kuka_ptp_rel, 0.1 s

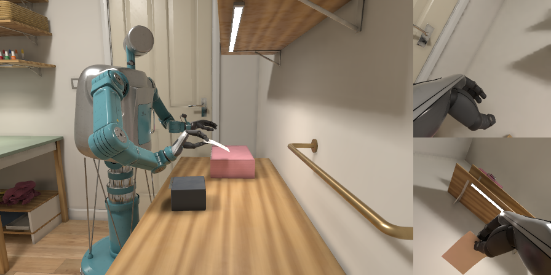R joints 38 54 -89 115 -95 -88 121, 457 -207 175, 99 7 -8, 8 1 100, 0, tips 15 42 124, 21 52 125, 4 53 125. L joints 25 46 -65 132 -54 -93 159, 472 222 165, 94 -26 -23, -31 -93 -20, 39, tips 15 -20 125, 21 -74 126, 4 -74 125. Torso joints 260. Base. Camera 526 -1198 378, -6 98 -19, 100 6 0

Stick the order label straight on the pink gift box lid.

R: PTP_REL {A1 0.02, A2 -0.05, A3 0.01, A4 -0.02, A5 0.03, A6 0.03, A7 -0.04}
R: GRIP(0.2)
L: PTP_REL {A1 0.00, A2 0.04, A3 0.03, A4 -0.04, A5 0.06, A6 0.05, A7 0.07}
L: GRIP(39.4)
SET_base({forward 2.8, left 4.8, turn_left 0.02})
